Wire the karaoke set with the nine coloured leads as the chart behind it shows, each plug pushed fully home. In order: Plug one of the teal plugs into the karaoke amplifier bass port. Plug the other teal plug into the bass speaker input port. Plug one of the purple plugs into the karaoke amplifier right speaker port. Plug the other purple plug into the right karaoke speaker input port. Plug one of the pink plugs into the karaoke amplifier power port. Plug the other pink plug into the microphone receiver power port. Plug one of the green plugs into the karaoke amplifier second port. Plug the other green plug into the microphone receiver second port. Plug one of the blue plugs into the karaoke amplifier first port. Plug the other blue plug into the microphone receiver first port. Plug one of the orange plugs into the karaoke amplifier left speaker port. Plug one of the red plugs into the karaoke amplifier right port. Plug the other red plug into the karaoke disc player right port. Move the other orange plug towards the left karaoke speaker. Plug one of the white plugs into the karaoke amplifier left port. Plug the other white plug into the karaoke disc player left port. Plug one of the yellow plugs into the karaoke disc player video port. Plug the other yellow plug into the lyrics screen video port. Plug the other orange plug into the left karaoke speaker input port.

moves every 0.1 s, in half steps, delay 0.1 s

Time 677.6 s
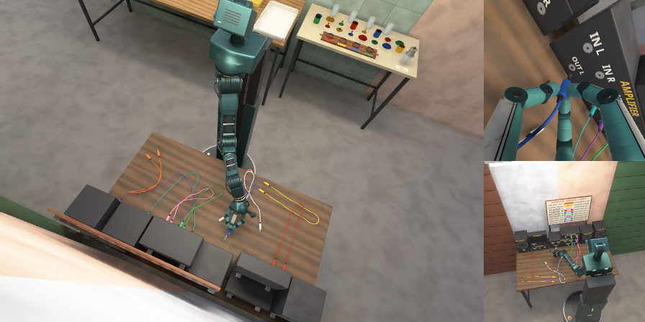C562 R524813326470559425408460505008t500484652i510506651m492505651e515790432

R520396506483502501500t501521488i474485480m525488483
R518396505482504499500m524489483
R517394504480506500500i475485480m524489483
R518396505478506501500t501519489i477487483m521490485
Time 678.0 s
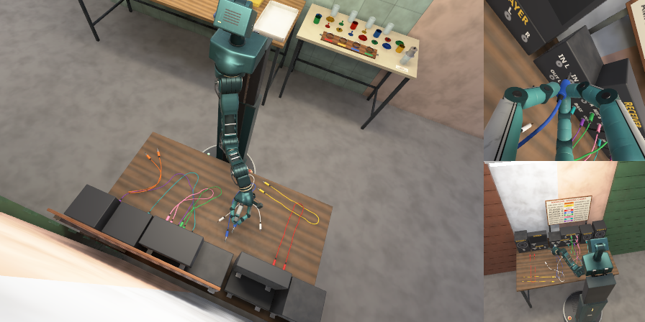C562 R527792327469551420408461511008t500484652i510505651m492505651e517790431

R516396506476504500500t501515492i482489487m516493490
R513394505476504500500t501515492m516493490
R511396506474506500500t501515492m517493490
R511396506474508500500t501515492m517493490
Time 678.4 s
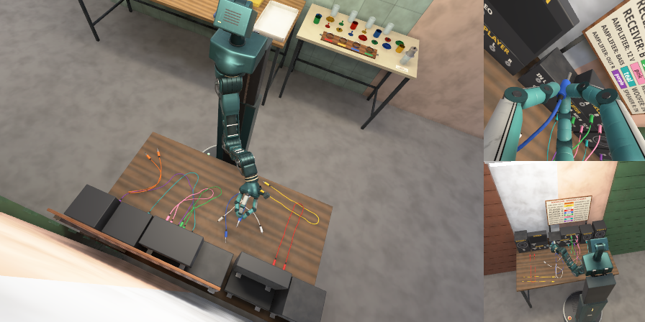C562 R530769328466537413409464520008t500484652i510506651m492505651e521788427

R508396508473508503500t501515492m517493490
R508394508471508504500t501515492i482489487m517493490
R507396510471508504500t501515492i482489487m517493490
R504396514471508504500t501515492i482489487m517493490
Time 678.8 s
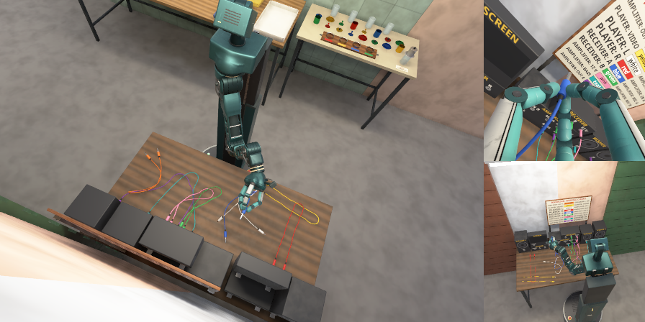C562 R532746330461518410411468532008t500484652i510506651m492505651e526785422

R502396514470508507500t501515492i482488487m517493490
R503394516471510508500t501515492i482488487m517493490
R502396519471510508500t501515492i482488487m517493490
R502398519469510509500t501515492i482488487m517494490
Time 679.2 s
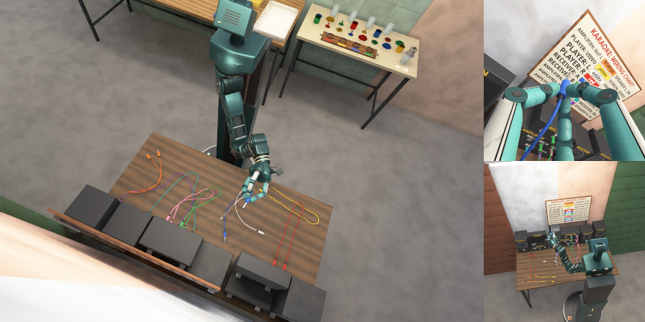C562 R533719333454494411415473546008t500484652i510506651m492505651e534778416

R501398522470510511500t501515492i482488487m517494490
R501398523471510513500t501515492i482488487m517494490
R502398525473510514500t501515492i482488487m517494490
R503400527473510514500t501515492i482488487m517494490
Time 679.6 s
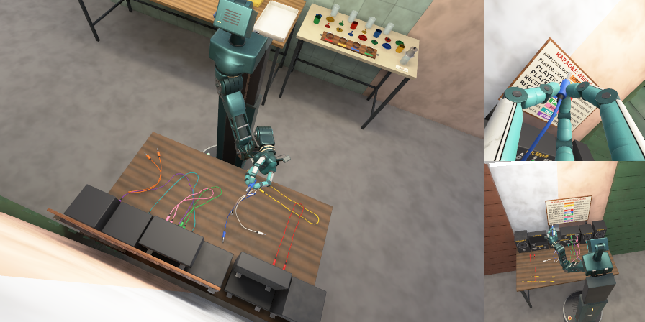C562 R533699338450474418420478556008t500484652i510506651m492505651e538774412

R504398529473510514500t501515492i482488487m517494490
R504400529474510516500t501515492i482488487m517494490
R504400529477510517500t501515492i482488487m517494490
R505400531477510517500t501517492i481487486m518493489
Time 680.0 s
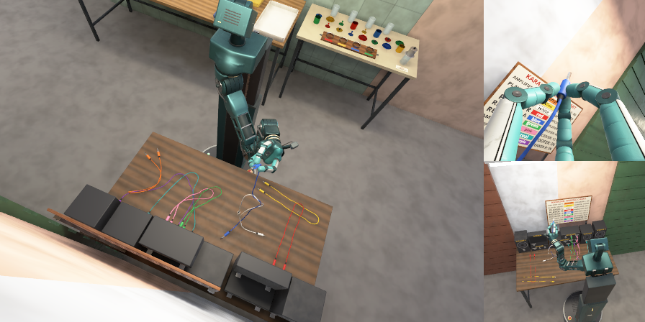C562 R534677344448453429427481566008t500484652i510506651m492505651e545766407

R505398533479508516500t501519490i479486483m520491487
R507400532480508515500t501521488i476484480m523490484
R507398532483506516500t501522487i475483479m524489483
R505400533485504515500t501522487i475483479m524489483
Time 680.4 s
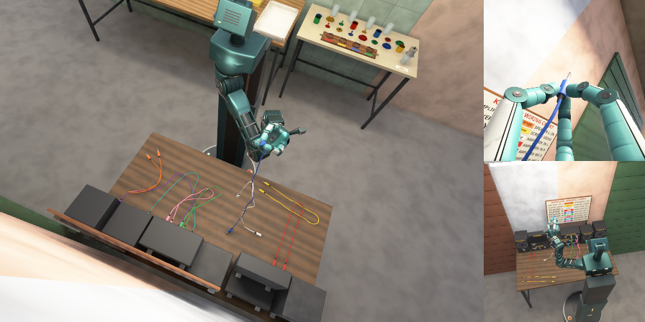C562 R535652352450435442434484574008t500484652i509505651m492505651e552750399

R504400533486502513500t501522487i475483479m524489483
R504398533488500512500t501521488i475483479m523489484
R504398535491496510500t501521488i475483479m523490484
R503402536492494508500t501521488i475483479m523490484
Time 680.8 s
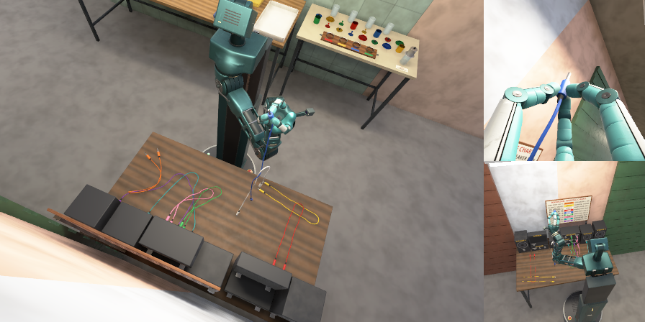C562 R536629359456426449437485576008t500484652i509505650m492505651e556732393

R499412533495492504500t501522488i475483479m523490484
R498426529497492503500t501522488i475483479m523490484
R499444522499492503500t501522488i475483479m523490484
R498462516500494500500t501516491i481486485m517494490
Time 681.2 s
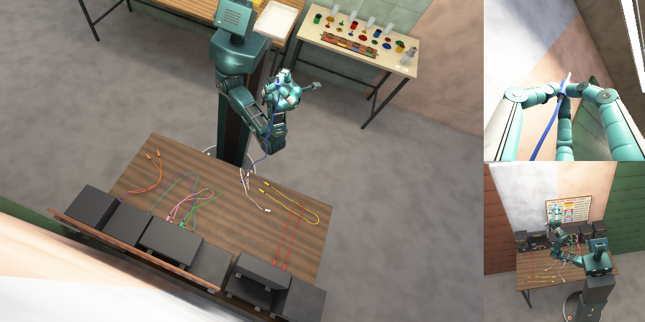C562 R537613366461423450434486573007t500484652i509505650m492505651e558718391

R500480509t501515492i482487486m515494491
Rt501515492i482487486m515494491
Rt501515492i482487486m515494491
R499500498t501515492i482487486m515494491
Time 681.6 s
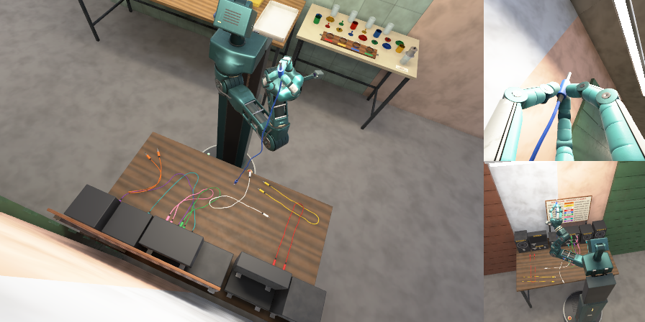C562 R537608368462423449432486572008t500484652i509505651m492505651e559712392

Rt501515492i482486486m515494491
Rt501516492i482486486m515494491
Rt501516492i482486486m515495491
Rt501516492i482486486m515495492
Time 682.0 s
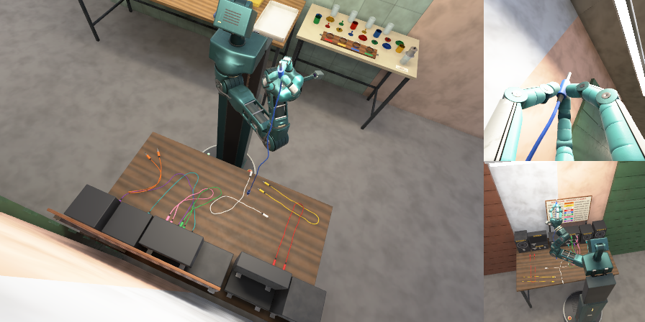C562 R536608368462423449432486572008t500484652i509505651m492505651e559712391

Rt501516492i482486486m515495492
Rt501516492i482486486m515495492
Rt501516492i482486486m515495492
Rt501516492i482486486m515495492
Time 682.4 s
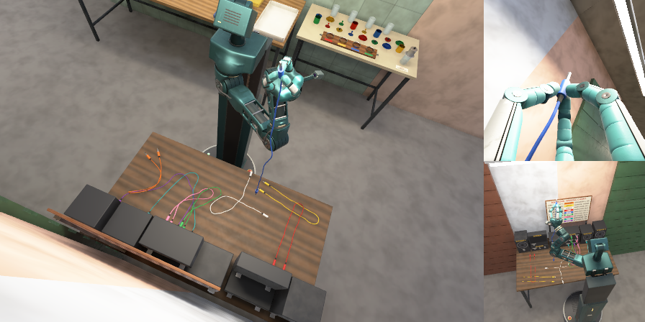C562 R537608368462423449432486572008t500484652i509505651m491505651e559712391

Rt501516492i482486486m515495492
Rt501516492i482486486m515495492
Rt501516492i482486486m515495492
Rt501516492i482486486m515495492
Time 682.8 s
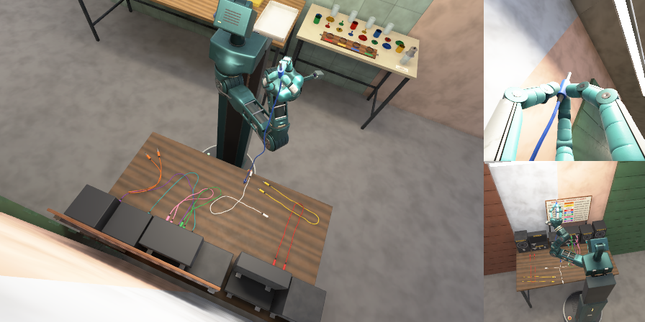C562 R537608368462423449432486572008t500484652i509505651m491505651e559712391

Rt501516492i482486486m515495492
Rt501516492i482486485m515495492
Rt501516492i482486485m515495492
Rt501516492i482486485m515495492
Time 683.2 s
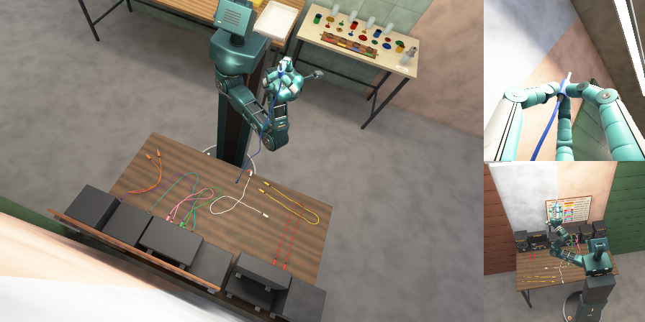C562 R536608368462423449432486572008t500484652i509505650m491505651e559712391

Rt501516492i482486485m515495492
Rt501516492i482486485m515495492
Rt501516492i482486485m515495492
Rt501516492i482486485m514495492
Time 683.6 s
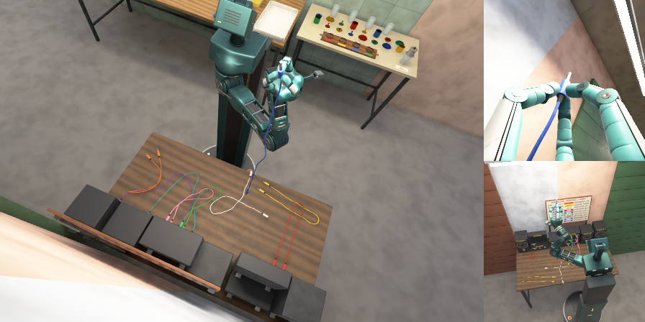C562 R537608368462423449432486572008t500484652i509505650m491505651e559712391

Rt501516492i482485485m514495492
Rt501516492i482485485m514495492
Rt501516492i482485485m514495492
Rt501516492i482485485m514495492
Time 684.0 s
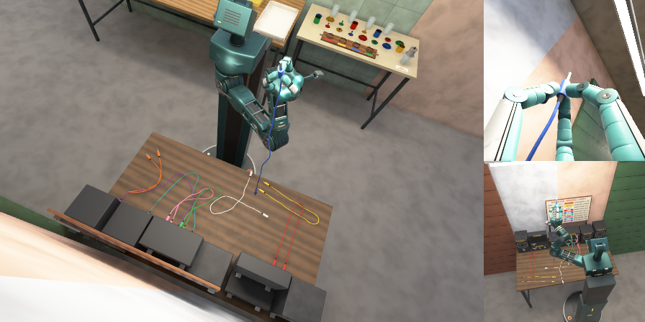C562 R537608368462423449432486572008t500484652i509505650m491505651e559712391

Rt501516492i482485485m514495492
Rt501516491i482485485m514495492
Rt501516491i482485485m514495492
Rt501516492i482485485m514495493
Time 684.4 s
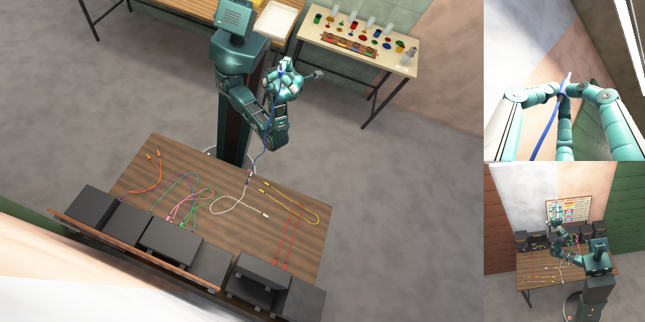C562 R537608368462423449432486572008t500484652i509505650m491505651e559712391

Rt501516492i482485485m514495492
Rt501516492i482485485m514495492
Rt501516492i482485485m514495492
Rt501516492i482485485m514495493
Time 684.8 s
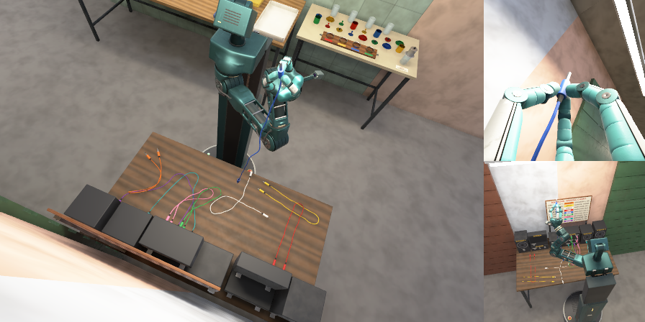C562 R537608368462423449432486572008t500484652i509505650m491505651e559712391

Rt501516492i482485485m514495493
Rt501516492i482485485m514495493
Rt501516492i482485485m514495493
Rt501516492i482485485m514495492
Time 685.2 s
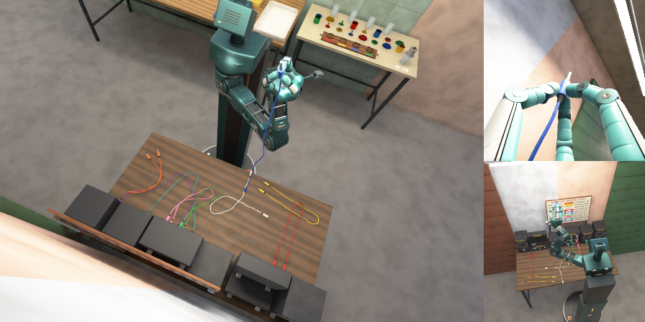C562 R537608368462423449432486572008t500484652i509505650m491505651e559712391

Rt501516492i482485485m514495492
Rt501516492i482485485m514495493
Rt501516492i482485485m514495493
Rt501516492i482485485m514495493
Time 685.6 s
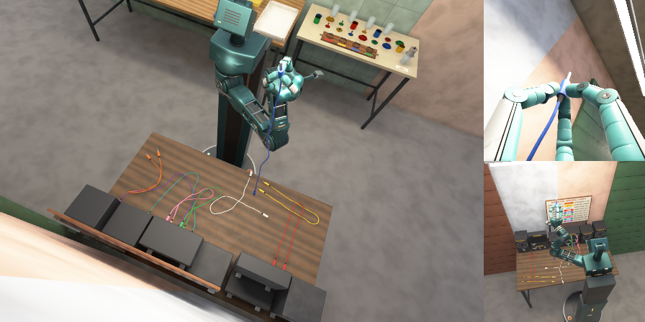C562 R537608368462423449432486572008t500484652i509505650m491505651e559712391

Rt501516492i482485485m514495493
Rt501516492i482485485m514495493
Rt501516491i482485484m514495492
Rt501516492i482485485m514495492
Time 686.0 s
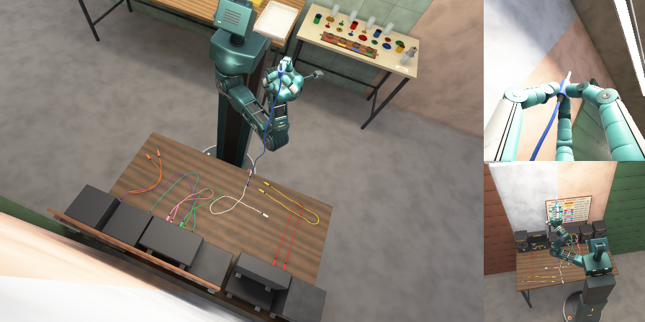C562 R537608368462423449432486572008t500484652i509505650m491505652e559712391

R496510486503500501500t501516492i482485485m514495492
R494526466507500501500t501516492i482485485m514495493
R489542444512502503500t501516492i482485485m514495493
R486550432514504507500t501516492i482484485m513495493
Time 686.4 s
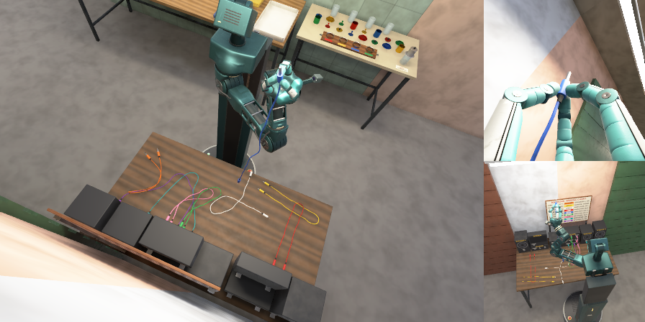C562 R536610365463424447432483571008t500484652i509505650m491505652e556714390

R484556428516504511500t501516492i482485485m514495493
R484560428514504511500t501516492i482484485m514495493
R486562432512504512500t501516491i482484485m514495492
R486562434511504515500t501516491i482484485m514495492
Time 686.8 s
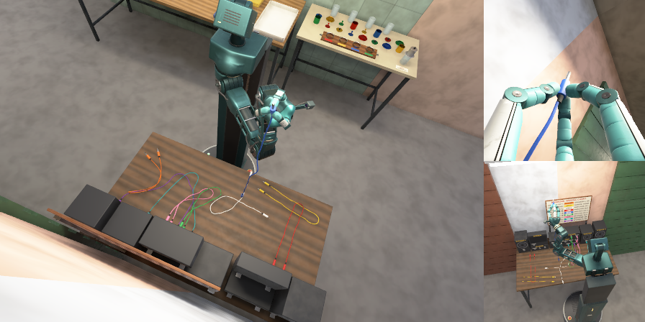C562 R533622349466427440436471571008t500484652i509505650m491505652e546724386

R488566438506504515500t501516491i482484485m514495492
R487572440505502515500t501516492i482484485m513495493
R489578450503502512500t501516492i482484485m513495493
R491580465501504508500t501516492i482484485m513495493
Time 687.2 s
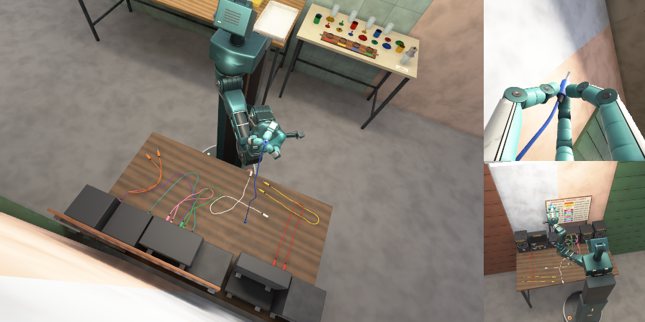C562 R531637335473427437441461571008t500484652i509505650m491505652e536738385

R501572502499510498500t501516492i482484485m513495493
R509558542495520485500t501516492i482484485m513495493
R517550564490526478500t501519490i479483482m516494490
R518546571484528479500t501521489i477482480m519492488
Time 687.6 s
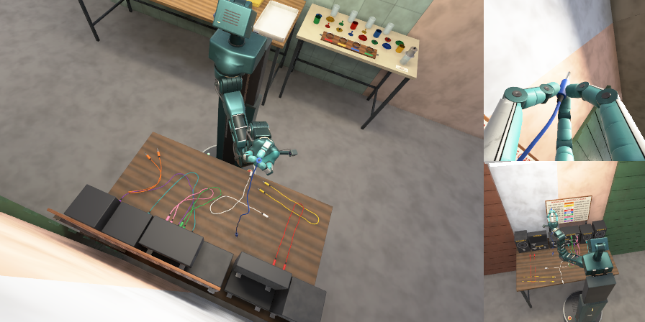C562 R530653334467428440447462575008t500484652i509505650m491505652e536753393

R515546570478528485500t501523487i475481477m521490486
R510546568476528491500t501523487i475481477m521491486
R510552568481526495500t501522487i475481477m521491486
R511558565490524498500t501522487i475481477m521491486
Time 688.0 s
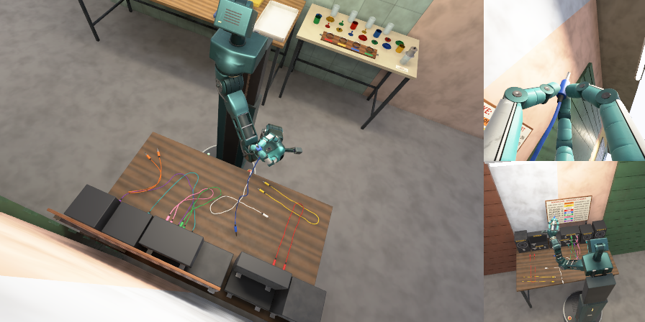C562 R533664351447425461462480590007t500484652i509505650m492505651e545768410

R512566562499524498500t501522487i475480477m521491486
R511570561505524498500t502522487i475480477m521491486
R510574557510524498500t502522487i475480477m521491486
R507576556513526499500t502522487i475480477m520491486
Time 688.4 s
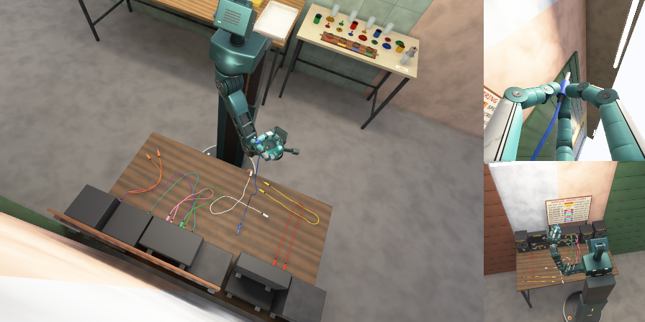C562 R535679365441425470477479595007t500484651i509505650m492505651e545778424

R507576556513526499500t502522487i475480477m520491486
R507576556513526499500t502522487i475480476m520491486
R509576555513524499500t502522488i475480477m520491487
R508576553512524501500t502522487i475480477m520491487
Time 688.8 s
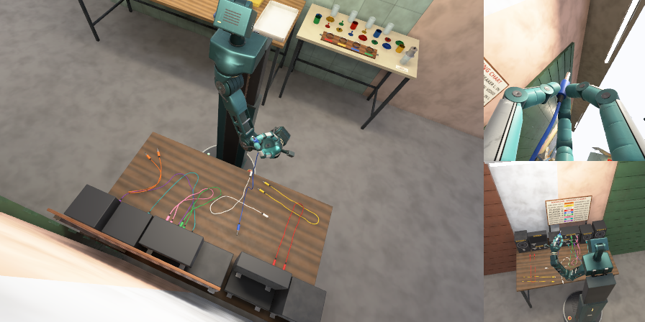C562 R536694375437427473493471595007t500484651i509505650m492505651e543784433

R494580535513516501500t502522488i475480477m520491487
R477584512514506496500t502522487i475480477m520491487
R468586497515502495500t502522487i475480477m520491487
R466588491519500498500t502521488i476481478m519492488
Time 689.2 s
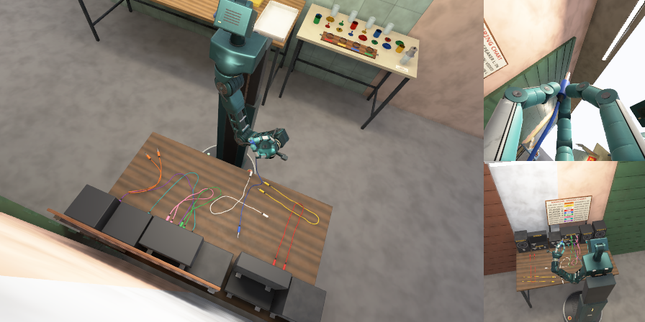C562 R535711383435429472503461592007t500484652i509505650m492505651e535790444

R466586491520498500500t502521488i476481478m519492488
R466586491520498502500t502519489i478482480m516494490
R466586491521498504500t502522488i476481478m519492489
R465586489519496505500t502518491i480483483m513495493
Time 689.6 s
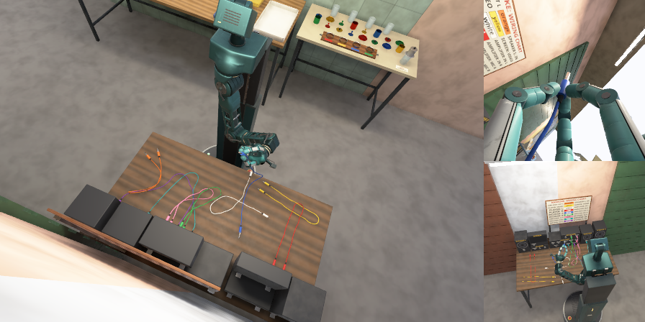C562 R528730380436434462503448586007t500484652i509505650m492505651e522795453

R465586489518496507500t502516492i482483485m512496494
R465586489517498510500t502516491i482483484m512496493
R467580490515498509500t502517491i482483484m512496493
R470572491514498507500t502517491i482483484m512496493
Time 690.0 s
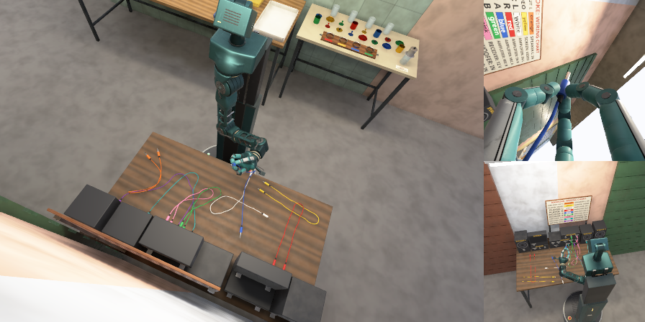C562 R520751377441436451505436577008t500484652i509505650m491505651e508796465

R473556483515494495500t502517491i482483484m512496493
R475540472518492481500t502517491i482483484m512496494
R474530466518490472500t502519490i479482482m515494492
R476530465519488470500t502521488i477481479m518492489
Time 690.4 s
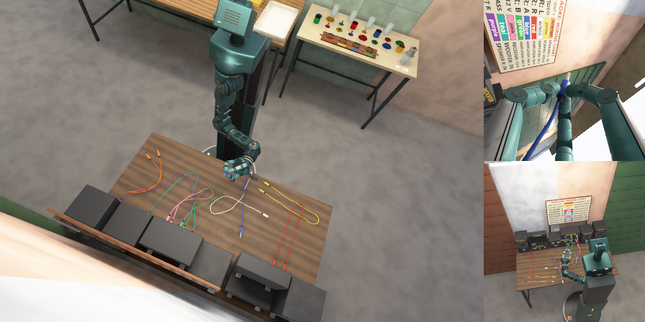C562 R514762374441444443499429570008t500484652i509505650m491505651e506796468

R476532465519488468500t502523486i475480476m520491487
R474534466517490469500t502523486i475480476m520491487
R473536464517490469500t502521488i477481479m517493489
R473538464517488469500t502522487i475480476m520491487
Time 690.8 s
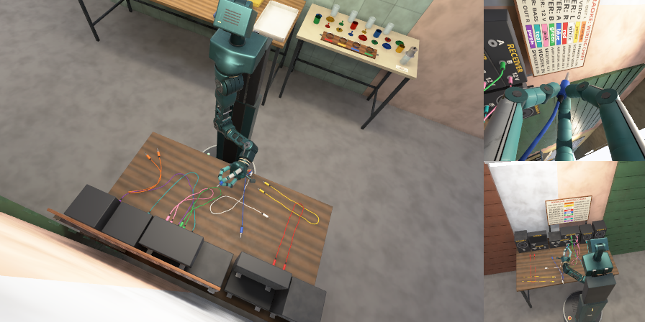C562 R508771365435469431474423558007t500484651i509505650m492505651e507796468

R472540462517488469500t502522487i475480476m520491487
R472544460517490469500t502522487i475480476m520491487
R472548460515490469500t502522488i475480477m520491488
R471552458514488468500t502522488i475480477m520491488
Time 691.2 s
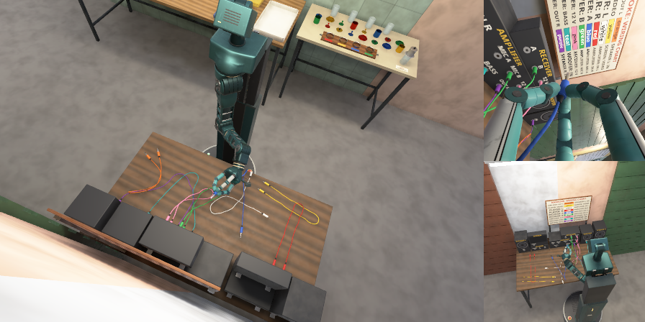C562 R503779357436490424455424547007t500484651i509505650m492505651e509796466

R468554457514488468500t502522487i475480476m520491487
R467558455514488468500t502522487i475480477m520491488
R468562453513488466500t502523487i475480477m520491488
R467568449513490466500t502522487i475480477m520491488
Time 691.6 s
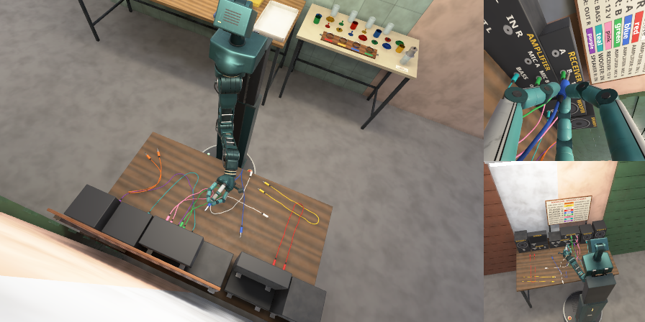C562 R496792347443513419435433535007t500484651i509505650m492505651e511796462

R467574445512490468500t502522487i475480476m520491487
R467576445510490472500t502522487i475480476m520491487
R471570449508492479500t502523486i475480476m520491487
R476560456504496485500t502523487i475480476m520491487
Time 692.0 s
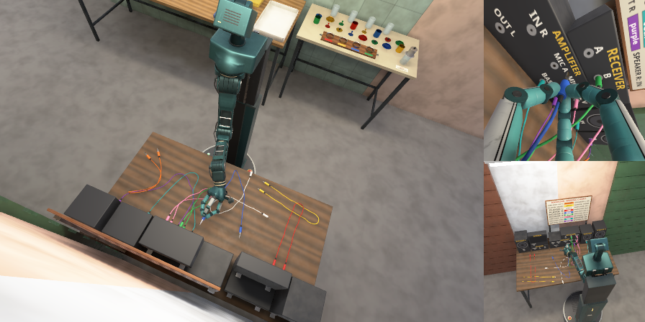C562 R489808335454532417418448525007t500484651i509505650m492505651e509795452

R483546466503498492500t502522487i475480476m520491487
R487534475503498497500t502522487i475480476m520491487
R494518485t502521488i476480478m518492488
R498506496t502516492i482483485m511496494
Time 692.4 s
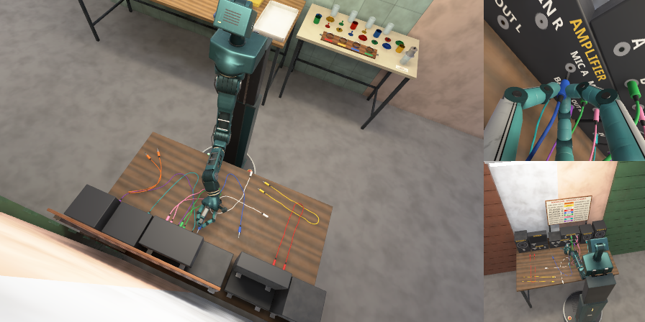C562 R485819327459537417414453522007t500484651i509505650m492505651e507794444

R500500500499500498500t502516492i482483485m511496494
Rt502517491i482483484m512496494
R500500500t502517491i482483485m512496494
Rt502517491i482483485m512496494
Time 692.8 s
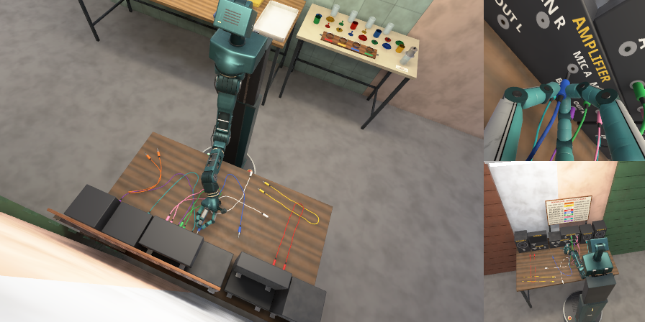C562 R485820327459538417414454521008t500484652i509505650m491505652e507794443

R498500496493500503500t502517491i482483484m512496493
R495500493485500506500t502517491i482483484m512496493
R495502493489498505500t502517491i482483485m512496494
R497500493495500502500t502517491i482483485m512496494
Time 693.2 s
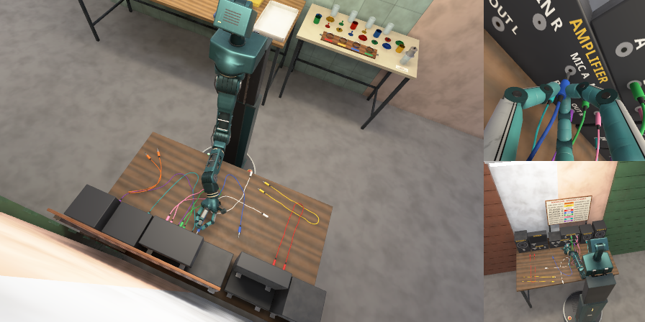C562 R484820325459531414415453524008t500484652i509505650m491505651e507794444

R496500491t502517491i482483485m512496494
R496500491t502517491i482483485m512496494
R497500493t502517491i482483485m512496494
Rt502517491i482483485m512496494
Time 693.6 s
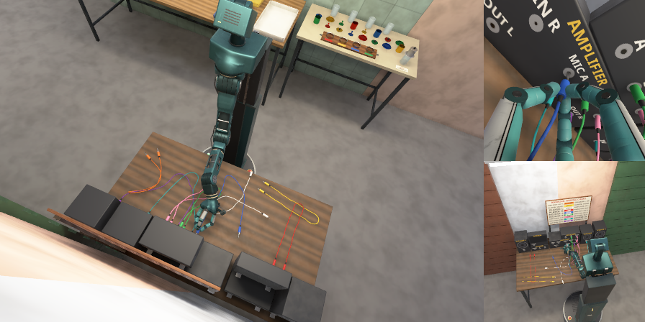C562 R483819324458530414415453525008t500484652i509505650m491505651e506794443

Rt502517491i482483485m512496494
Rt502517491i483483485m512496494
Rt502517491i483483485m512496494
R498500496t502517491i483483485m512496494
R497498493t502517491i483483485m512496494
R496498491t502517491i483483485m512496494
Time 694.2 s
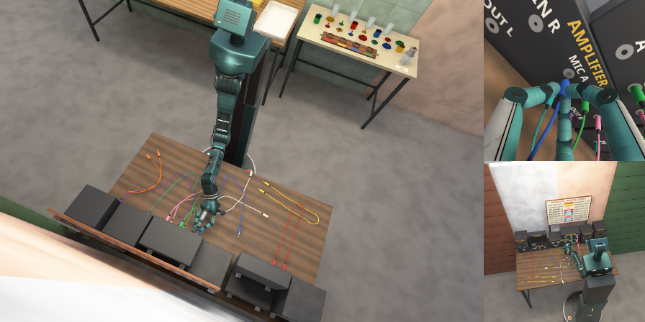C562 R483820323458530414415453525008t500484652i509505650m491505652e506793442

R496498491t502517491i483483485m512496494
R497500493t502517491i483483485m512496494
R496500491t502519489i480481482m515494491
R494500487t502521488i478480480m518492489
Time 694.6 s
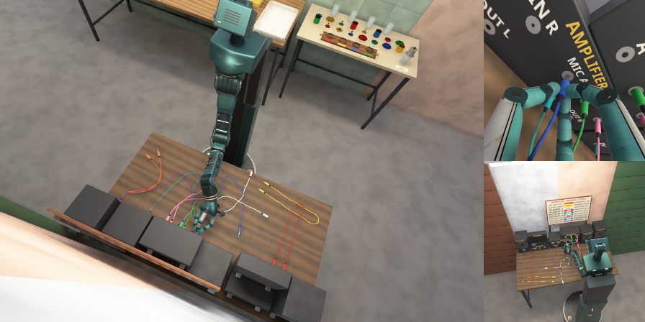C562 R483819322458530414415453525008t500484652i509505650m491505651e506793440

R494500485t502523486i476479477m520491487
R494500485t502523486i476479477m520491487
R494500485t502522487i477480479m520491487
Rt502522487i478481480m520491487
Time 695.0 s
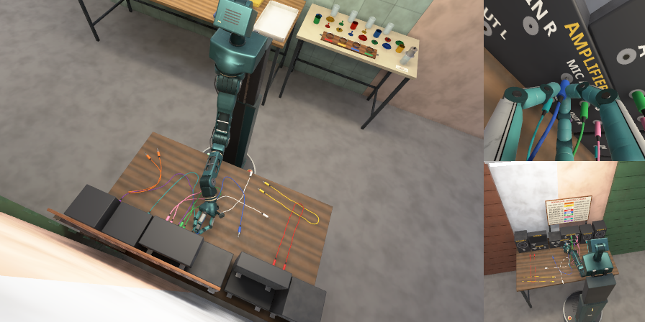C562 R482819320458530414415453525007t500485651i509505650m491505651e505792438

Rt502522487i479481480m520491487
Rt502522487i479481480m520491487
Rt502522487i479481480m520491487
Rt502522487i479481481m520491487
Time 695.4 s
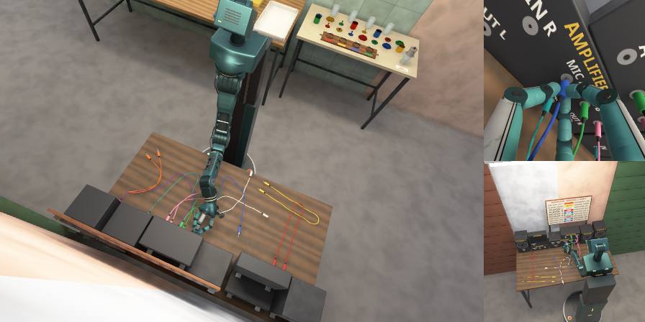C562 R482819320458530414415453525007t500485651i509505650m491505651e505792438

R496500486t502522487i479481481m520491487
R495498483t502522487i479481481m520491487
R494498481t502522487i479481481m520491487
R492500477t502522487i479481481m520491487
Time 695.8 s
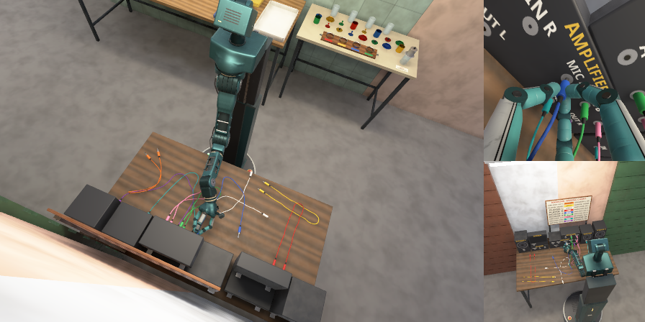C562 R482819320458530414415453525007t500485651i509505650m491505651e505792438

R491500475t502522487i479481481m520491487
R491500474t500521488i477486483m525485480
R490500472
R491500474
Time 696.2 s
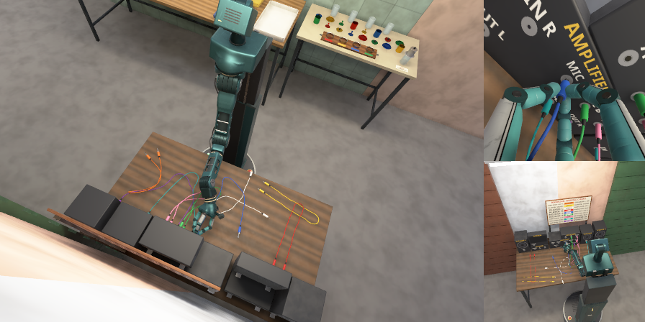C562 R481820319458530414415453525007t500485651i509505649m491505651e505792436

R493498479
hold
hold
R499498492500500500500t500513494i485491491m516491490
